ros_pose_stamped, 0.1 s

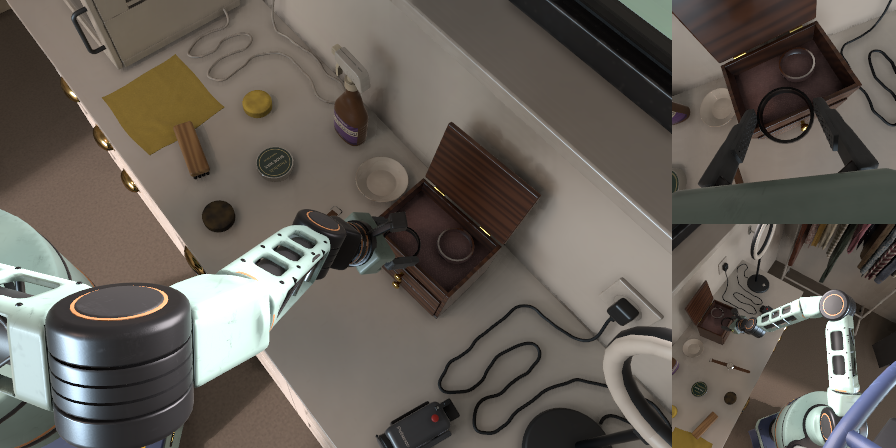R 646 238 165, 58 40 -71, 57 -82 0, 67. Camera 574 -168 1066, -4 43 -90, 99 12 1
pose: {position: {x: 0.6456, y: 0.2384, z: 0.1648}, orientation: {x: -0.882, y: -0.275, z: -0.365, w: 0.112}}
gripper: {position: 0.0667}

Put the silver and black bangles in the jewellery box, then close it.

pose: {position: {x: 0.6698, y: 0.2735, z: 0.1625}, orientation: {x: -0.875, y: -0.297, z: -0.362, w: 0.122}}
gripper: {position: 0.0570}
